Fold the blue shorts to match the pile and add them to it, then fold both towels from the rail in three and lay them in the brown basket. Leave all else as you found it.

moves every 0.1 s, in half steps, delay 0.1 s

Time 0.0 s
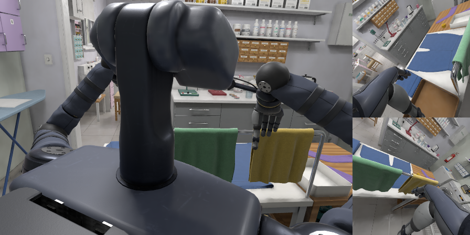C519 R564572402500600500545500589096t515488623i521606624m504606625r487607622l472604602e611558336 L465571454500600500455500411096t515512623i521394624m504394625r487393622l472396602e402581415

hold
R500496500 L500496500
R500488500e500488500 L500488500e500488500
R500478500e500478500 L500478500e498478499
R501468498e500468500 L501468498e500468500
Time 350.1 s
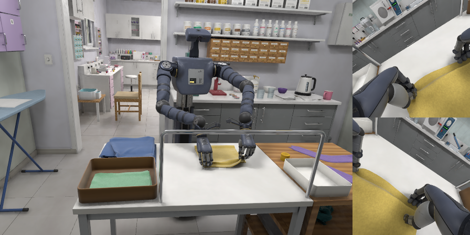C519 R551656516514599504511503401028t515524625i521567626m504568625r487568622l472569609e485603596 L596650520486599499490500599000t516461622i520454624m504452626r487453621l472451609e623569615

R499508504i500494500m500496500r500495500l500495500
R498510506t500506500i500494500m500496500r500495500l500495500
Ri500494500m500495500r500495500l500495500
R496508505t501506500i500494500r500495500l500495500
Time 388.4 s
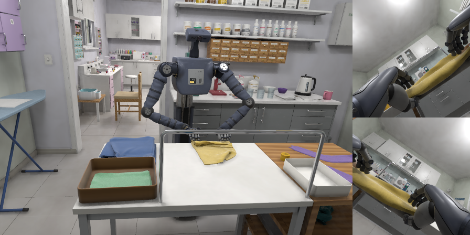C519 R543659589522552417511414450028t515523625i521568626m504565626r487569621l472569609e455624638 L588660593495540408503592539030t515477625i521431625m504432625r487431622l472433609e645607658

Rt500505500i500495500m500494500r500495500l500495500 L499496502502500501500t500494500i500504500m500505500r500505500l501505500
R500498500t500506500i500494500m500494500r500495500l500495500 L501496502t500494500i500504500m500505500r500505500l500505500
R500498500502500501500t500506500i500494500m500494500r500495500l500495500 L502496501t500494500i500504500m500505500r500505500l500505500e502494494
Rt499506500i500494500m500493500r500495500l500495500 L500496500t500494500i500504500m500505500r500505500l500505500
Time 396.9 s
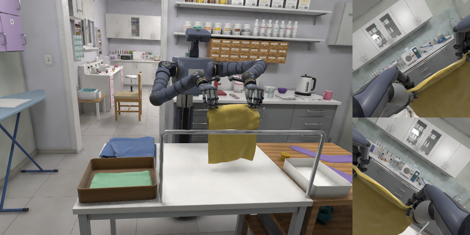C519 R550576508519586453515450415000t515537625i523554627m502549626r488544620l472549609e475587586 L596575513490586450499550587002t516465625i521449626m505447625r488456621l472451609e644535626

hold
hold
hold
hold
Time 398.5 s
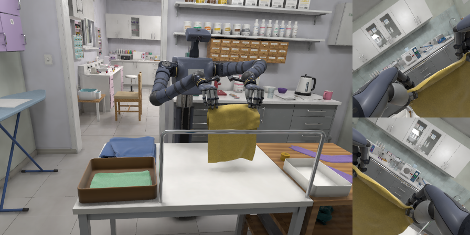C519 R550576508519586453515450415000t515537625i523554627m502549626r488544620l472549609e475587586 L596575513490586450499550587002t516465625i521449626m505447625r488456621l472451609e644535626

hold
hold
hold
hold
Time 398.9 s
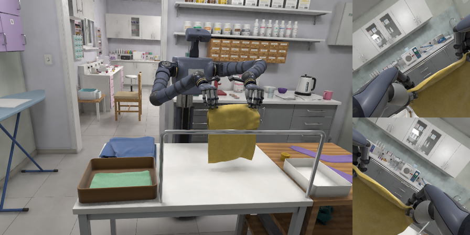C519 R550576508519586453515450415000t515537625i523554627m502549626r488544620l472549609e475587586 L596575513490586450499550587002t516465625i521449626m505447625r488456621l472451609e644535626

hold
hold
hold
hold
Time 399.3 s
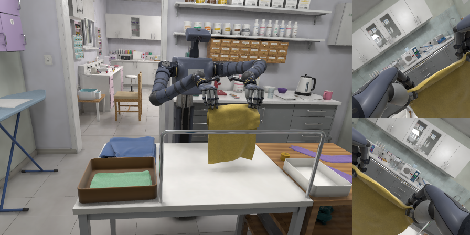C519 R550576508519586453515450415000t515537625i523554627m502549626r488544620l472549609e475587586 L596575513490586450499550587002t516465625i521449626m505447625r488456621l472451609e644535626

hold
hold
hold
hold
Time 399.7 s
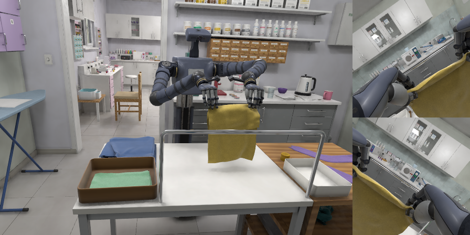C519 R550576508519586453515450415000t515537625i523554627m502549626r488544620l472549609e475587586 L596575513490586450499550587002t516465625i521449626m505447625r488456621l472451609e644535626

hold
hold
R499504504 L501504502
R498508506 L501510504
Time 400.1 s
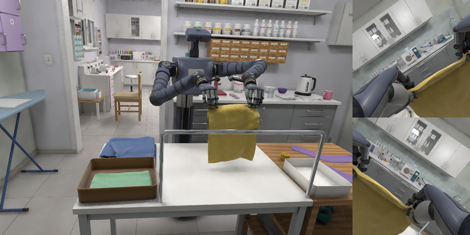C519 R550576508519586453515450415000t515537625i523554627m502549626r488544620l472549609e475587586 L596575513490586450499550587002t516465625i521449626m505447625r488456621l472451609e644535626

R500512506 L500514506
R500514508 L500516508498500499500
R499520512498500499500 L499520512
R500522515 L500524515498500499500
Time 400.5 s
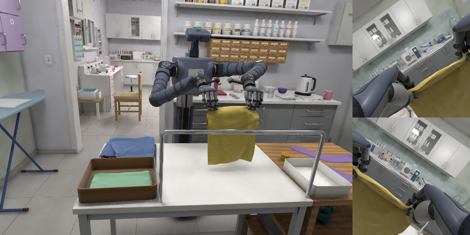C519 R550579510519586453515450415000t515537625i523554627m502549626r488544620l472549609e475589587 L596578514491586449499551586002t516465625i521449626m505447625r488456621l472451609e645537626

R501524519496500501500 L499526516496498499500
R498526520 L496530520
R497530524498500501500 L497532524498500499500
R497530526 L497532526
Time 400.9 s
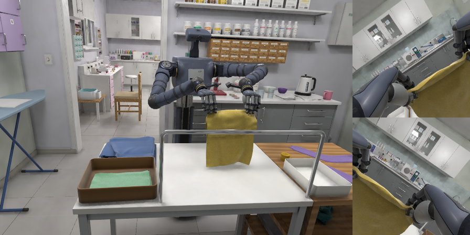C519 R550584514519585450515448416000t515537625i523554627m502549626r488544620l472549609e473593590 L595584518492585448498552585002t516465625i521449626m505447626r488456621l472451609e647543627

R497530530498500499500 L496530528498500501500
R497528532 L497528530e516518515
R496528534498500499500e482520518 L496530534498500499500
R496526534e482516518 L496526534
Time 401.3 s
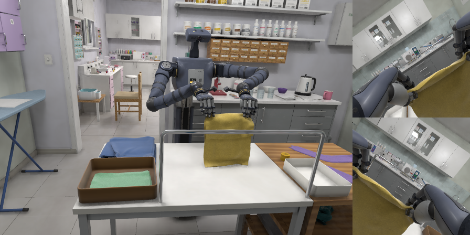C519 R550591521519584449515446417000t515537625i523554627m502549626r488544620l472549609e470599594 L595591524491584446498554584002t516465625i521449626m505447626r488456621l472451609e651548630

R496528534498500499500e484518520 L496526534498502499500
R496528534498500499500 L497528532
R496526534498500501500 L497528532498500499500
R496528534498500501500 L497528532
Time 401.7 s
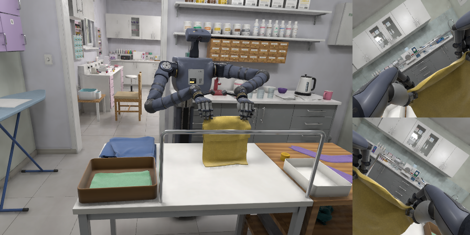C519 R549597528519583447515445418000t515537625i523554627m502549626r488544620l472549609e466603598 L594597532491583445499555583002t516465625i521449626m505447626r488456621l472451609e654553634

R496530534498500499500 L497528532496500499500
R496528534496500499500 L497528532
R496526534 L497528532496500501500
R496528534498500501500 L497528532
